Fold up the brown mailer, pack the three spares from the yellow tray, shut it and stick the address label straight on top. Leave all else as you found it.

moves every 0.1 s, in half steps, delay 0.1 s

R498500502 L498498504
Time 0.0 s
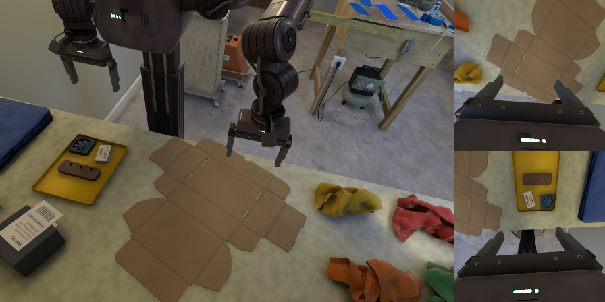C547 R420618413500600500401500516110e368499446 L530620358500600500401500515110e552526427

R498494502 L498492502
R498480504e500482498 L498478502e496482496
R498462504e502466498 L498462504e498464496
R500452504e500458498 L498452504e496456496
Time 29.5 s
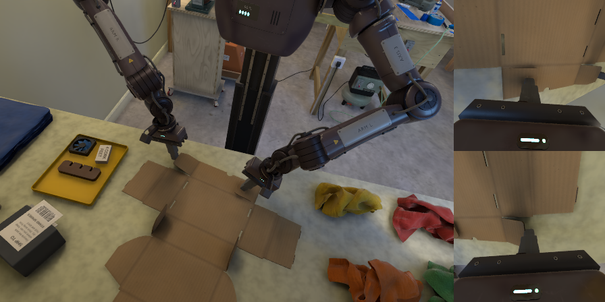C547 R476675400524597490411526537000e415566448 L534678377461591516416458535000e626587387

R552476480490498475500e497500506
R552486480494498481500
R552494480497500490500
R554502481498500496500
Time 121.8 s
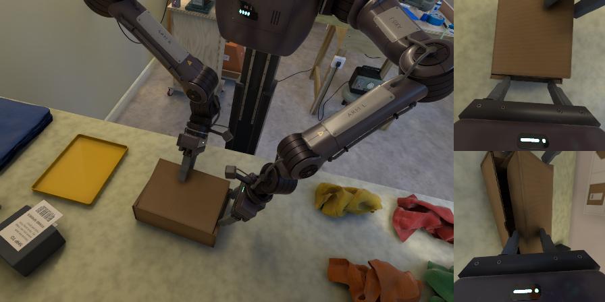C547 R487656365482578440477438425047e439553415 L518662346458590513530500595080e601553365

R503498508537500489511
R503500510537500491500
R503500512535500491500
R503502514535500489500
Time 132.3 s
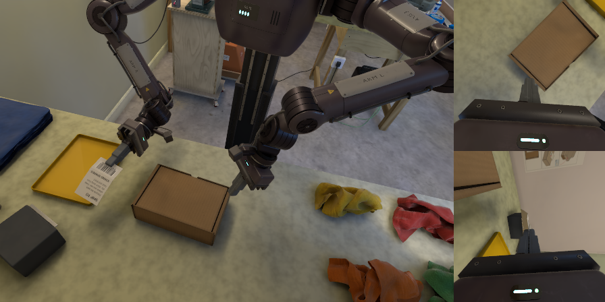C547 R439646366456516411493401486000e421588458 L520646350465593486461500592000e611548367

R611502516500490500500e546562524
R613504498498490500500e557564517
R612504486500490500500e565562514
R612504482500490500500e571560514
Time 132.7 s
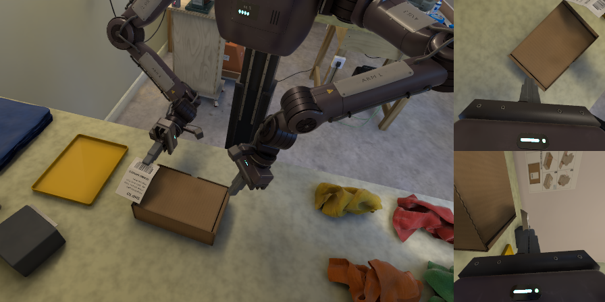C547 R463647368463516408494401485000e431601464 L520646350465593486461500592000e611548367

R612504482500490500500e577556515
R602504485500490498500e577550519
R585502487500492498500e570540522
R549502494e543522514
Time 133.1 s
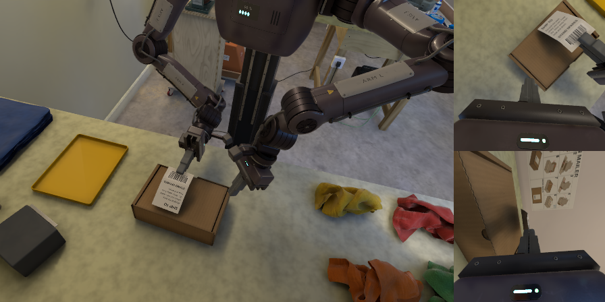C547 R486648363470517406494401484000e448614468 L520646350465593486461500592000e611548367

R516500499500498500500
hold
L498498502
hold
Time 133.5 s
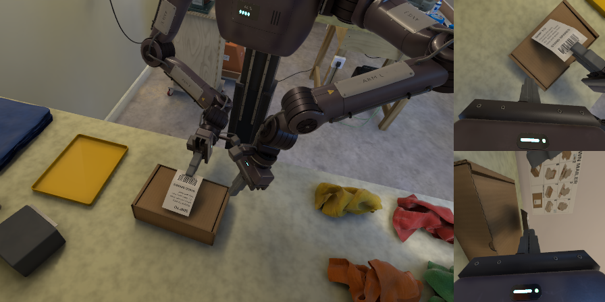C547 R490648362471517406495401484000e454617469 L520646350465593486461500592000e611548367

R500498504
R499498506
R497498506 L500496504
hold
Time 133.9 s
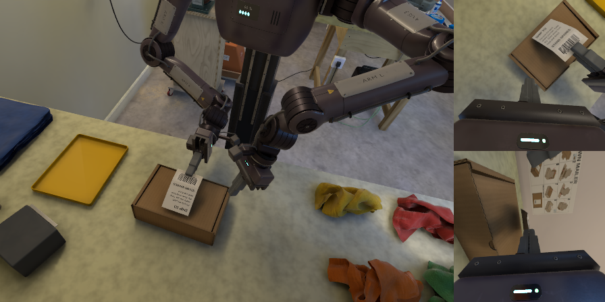C547 R490648363471517406495401484000e453617469 L520646350465593486461500592000e611548367

R498498504
hold
hold
R500512498 L482502500
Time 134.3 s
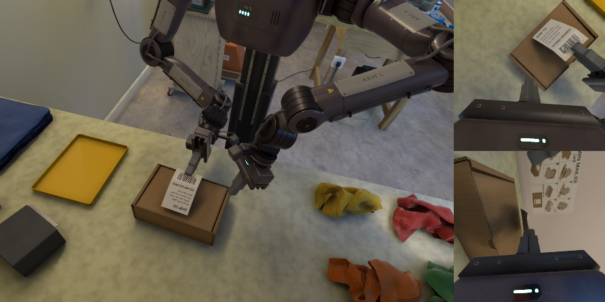C547 R490648363471517406495401484000e453617470 L520646350465593486461500592000e611548367

R500524496 L460504500
R500530502 L442508499
R501530508 L432510498e429510486
R503526512 L426510498e423506487
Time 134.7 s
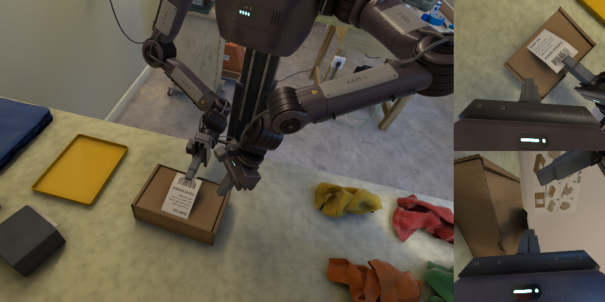C547 R490654363471517406495401484000e455617470 L510647349465593486461500592000e603549365

R503522512 L428508498
R501516510 L430508498
R501510508 L432512498
L440524499
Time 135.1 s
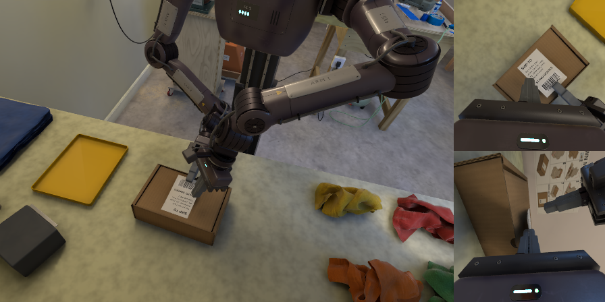C547 R490658364471517406495401484000e457618470 L494650349465593486461500592000e587551363

L452532500
L474530502
L494522501
L502518500
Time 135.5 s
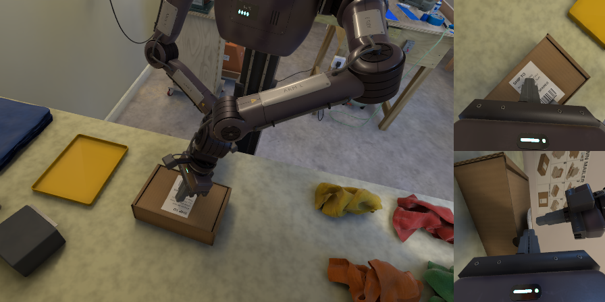C547 R490659365471517406495401484000e457618471 L485656348466593486461500592000e576557365

L504518502
L502516502
L500512500
L500510502e490500501
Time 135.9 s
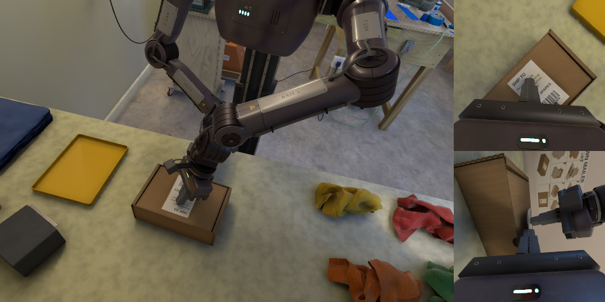C547 R491659365471517406495401484000e457618471 L485660348465593486461500592000e575560365

L502510502e492500501
hold
hold
hold
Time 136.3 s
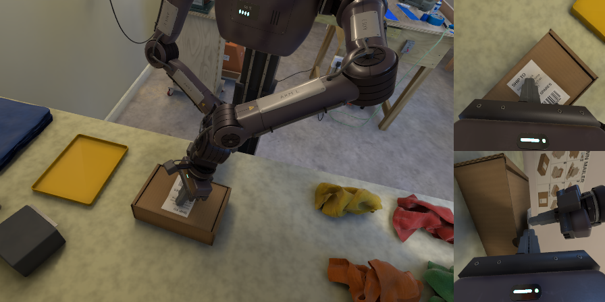C547 R490659365471517406495401484000e457618471 L485661348465593486461500592000e575559365

R502492502
R502484502500498500513
hold
hold
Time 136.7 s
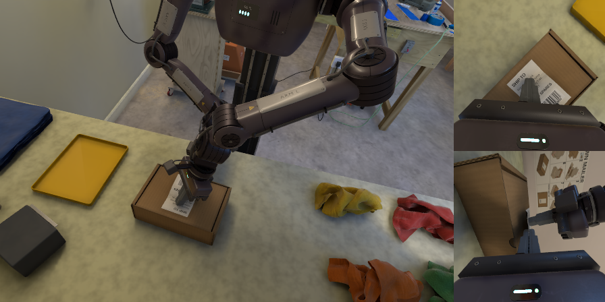C547 R490657364471518406495402483000e456618471 L485661349465593486461499592000e575559365

R504496504
hold
hold
R502498504
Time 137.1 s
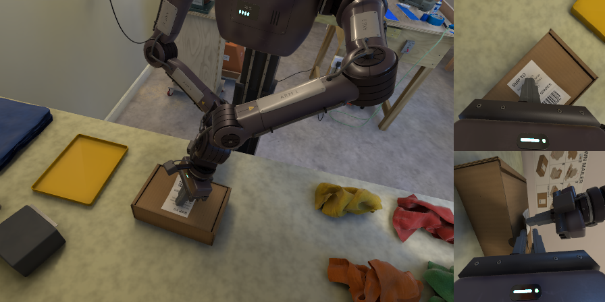C547 R491657365471517406495402483013e456618471 L485661348465593486461500592000e575559365

R508496525e506502525
R508490551500500500527e509504555
R486476565e489496575
R458464567e460480571
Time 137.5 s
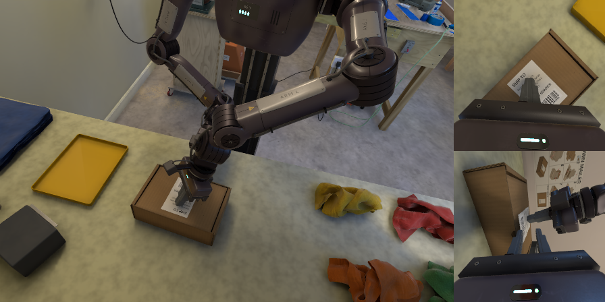C547 R492655372472518406495402483034e457618477 L485661348465593486461500592000e575559365

R433460558e433464552
R418458547
R414458541
R416458539
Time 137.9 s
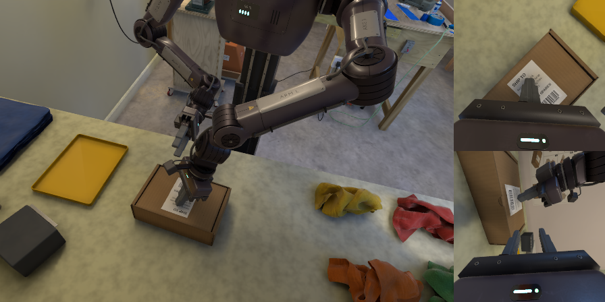C547 R476646384472518406495402483040e444611490 L485661348465593485461500592000e575559365

R431464536
R447472528
R471484513
hold
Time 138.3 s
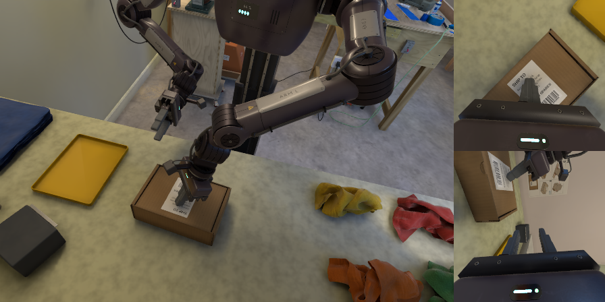C547 R462639391472518406495402483040e430598497 L485661348465593485461500592000e575559365

hold
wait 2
R502500502
hold
R504502500
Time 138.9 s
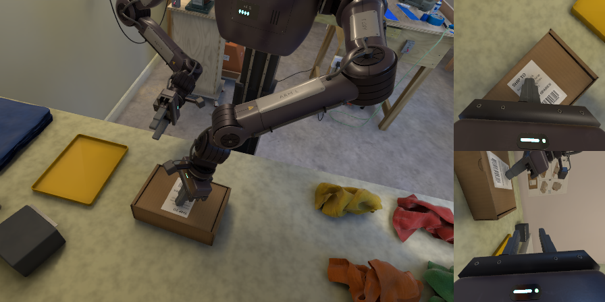C547 R462639392472517406495402483040e429597498 L485661348465593485461500592000e574559365

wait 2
R502498500
hold
L503500506
L505490512
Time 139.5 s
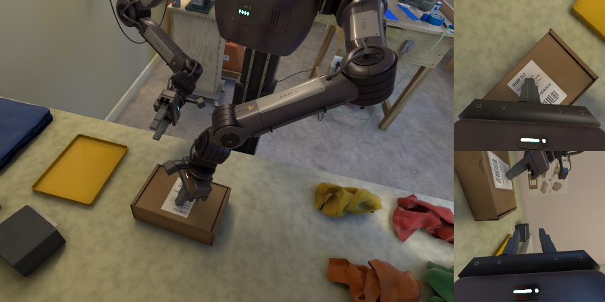C547 R462640391472517406495402483040e430597498 L485661348465593485461500592000e574559365

L506484523500498500500
L513488537
L515502539
L510512525
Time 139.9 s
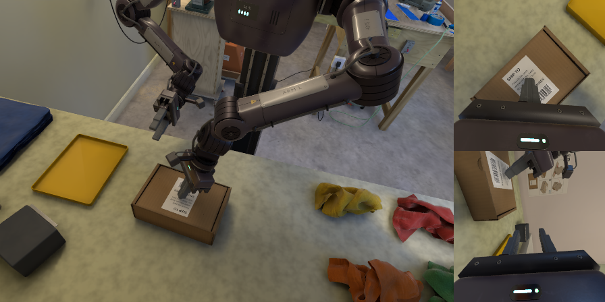C547 R462640391472517406495402483040e429597498 L487659354466593485460500592000e577558365

L505516510
L502512502
L504500504
L505490510
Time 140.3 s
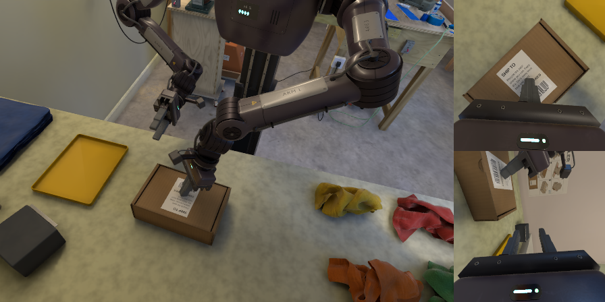C547 R462640391472517406495402483040e429597498 L487661356465593485460500592000e577560365

L508484523
L515490539e506494499
L514502541e502500500
L510512527
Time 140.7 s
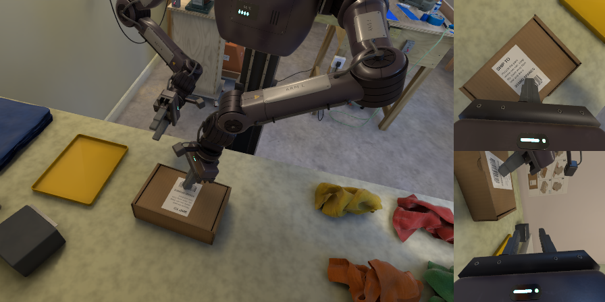C547 R462640391472517406495402483040e429597498 L489660362466593485460500592000e579559365

L505516510
L502516502
L502518500
L504522502
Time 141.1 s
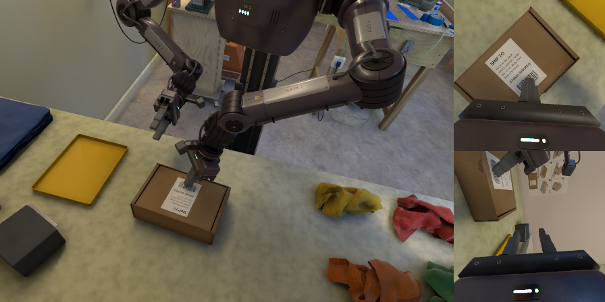C547 R462639392472517406495402483040e430597498 L489661364465592485460500592000e579560365

L506524503
hold
L506526503
hold
hold
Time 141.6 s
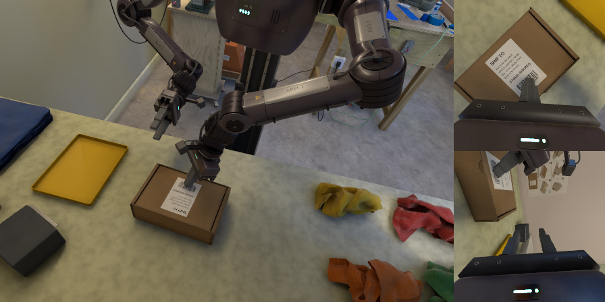C547 R463640392472517406495402484040e430597497 L489661364464592485460500592000e579561365

hold
L506518503
L506512503
L506506503
L504500502
L504492502
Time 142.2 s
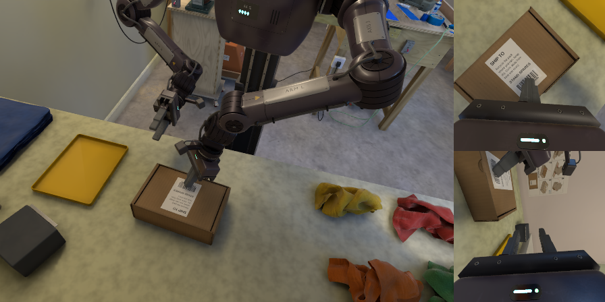C547 R462640391472517406495402483040e429597498 L489661364465593485460500592000e579561365

L506484503
L512464501e506476497
L524450502500500500540
L554450499
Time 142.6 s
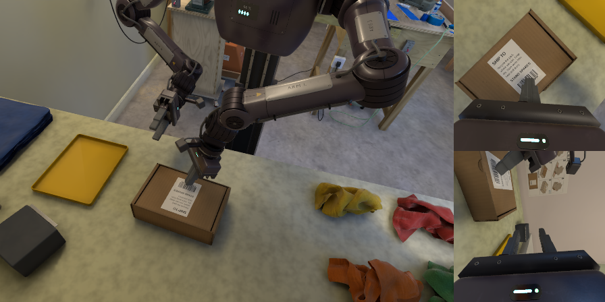C547 R462640391472517406495402483040e429597498 L490658364466593485460500592000e581558364

L584458499
L598462499e598468505
R504498500 L600466499e597466513
L600468499
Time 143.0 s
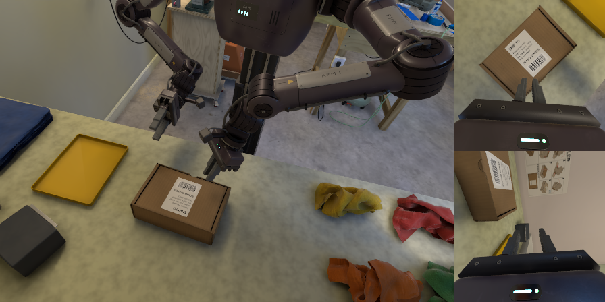C547 R462640391472517406495402483040e429598498 L506648363465593485460500592019e598551364

L597468498
L582474499
L562480499
L534488501
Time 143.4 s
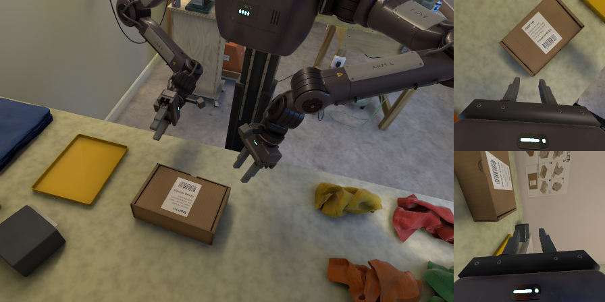C547 R462639391472517406495402483040e429597498 L527641363465593485460500592040e620546371

hold
hold
hold
hold
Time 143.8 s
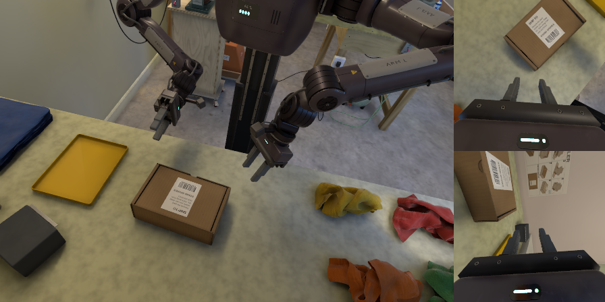C547 R462640391472517406495402483040e429597498 L531640362465593485460500592040e624545373

hold
L502500502
L502500500
L502500500
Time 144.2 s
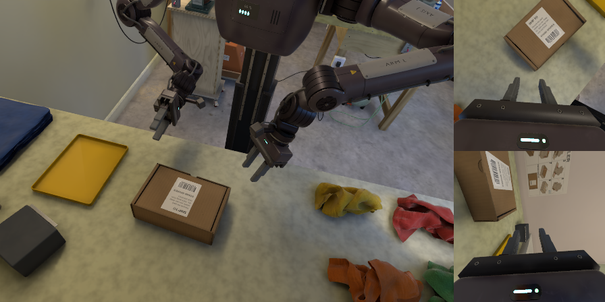C547 R462639391472517406495402483040e429597498 L531640362466593485460500592040e624545373

hold
hold
hold
hold
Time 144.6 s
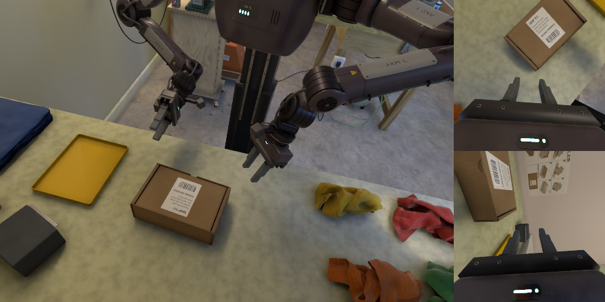C547 R462640391472517406495402483040e429597498 L531640362466593485460500592040e624546373

hold
hold
hold
hold
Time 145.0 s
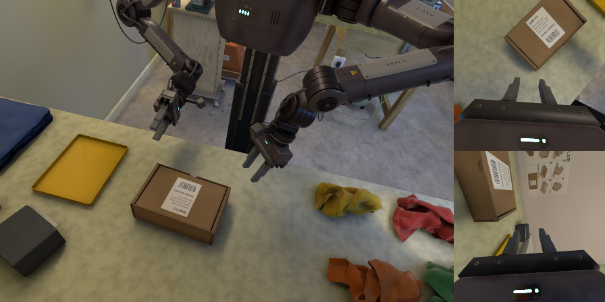C547 R462640391472517406495402483040e429597498 L531640362466593485460500592040e624546373

done
